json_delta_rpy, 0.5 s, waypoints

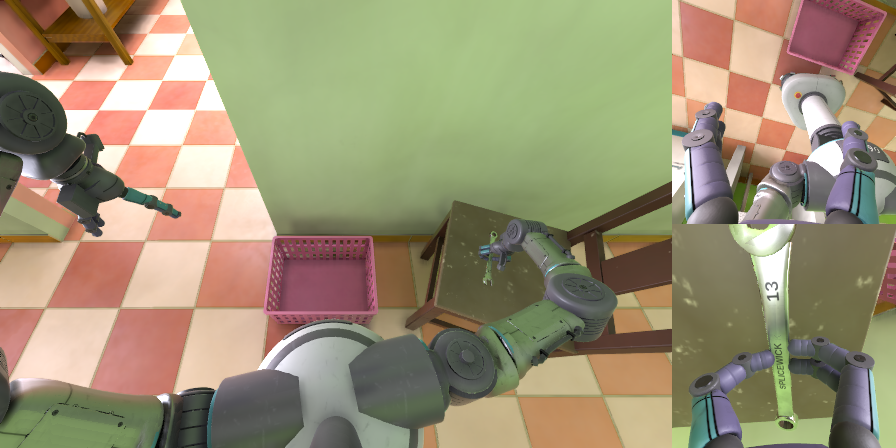R 242 -509 508, 4 0 -100, 53 85 2, 8, tips 0 -12 84, 8 8 85, -8 7 84. L 283 212 924, 0 0 -100, 0 -100 0, 83, tips 0 50 96, 8 -49 97, -8 -49 97. Camera 45 -14 1239, 48 -10 -87, -21 -98 0

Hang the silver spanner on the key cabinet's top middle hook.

{"right": {"position": {"x": 83.3, "y": 145.9, "z": 105.3}, "rotation": {"roll": -6.8, "pitch": -19.0, "yaw": 8.6}, "grip": 0.00, "thumb": {"thumb_x": 0.0, "thumb_y": 4.5, "thumb_z": -3.4}, "index": {"index_x": 0.0, "index_y": -1.0, "index_z": -0.2}, "middle": {"middle_x": 0.0, "middle_y": -0.9, "middle_z": 0.0}}, "left": {"position": {"x": 0.2, "y": 0.0, "z": 0.2}}}
